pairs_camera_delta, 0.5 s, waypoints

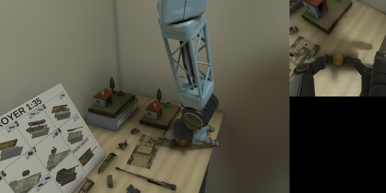R 145 166 939, -4 48 88, 99 -7 9, 47, tips 0 -36 175, 30 118 163, 0 35 178, -30 123 159. Camera 610, -1 -88 -47

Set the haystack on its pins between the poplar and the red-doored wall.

position x=+1 y=+3 z=+1 rotation rx=-0.1 ry=+0.2 rz=-0.5 grip=-20 thumb thumb_x=+0 thumb_y=+10 thumb_z=-2 index index_x=+0 index_y=+5 index_z=-3 middle middle_x=+0 middle_y=-16 middle_z=-4 ring ring_x=+0 ring_y=-1 ring_z=+0
